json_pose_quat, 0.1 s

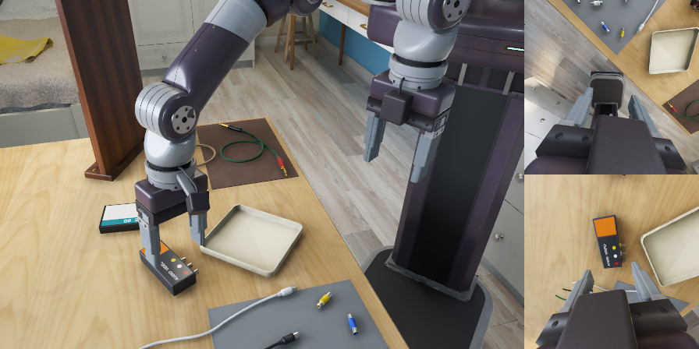R 635 -270 82, 9 -2 -100, -98 19 -9, 70. L 418 -22 214, 1 -3 -100, -14 -99 3, 66. Camera 949 126 538, -67 -49 -56, -58 81 -1
{"right": {"position": [0.635, -0.270, 0.082], "rotation": [0.028, -0.634, 0.772, -0.034], "gripper": 0.070}, "left": {"position": [0.418, -0.022, 0.214], "rotation": [0.013, 0.998, -0.069, 0.008], "gripper": 0.066}}

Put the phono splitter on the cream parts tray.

{"right": {"position": [0.635, -0.270, 0.079]}, "left": {"position": [0.418, -0.022, 0.211]}}
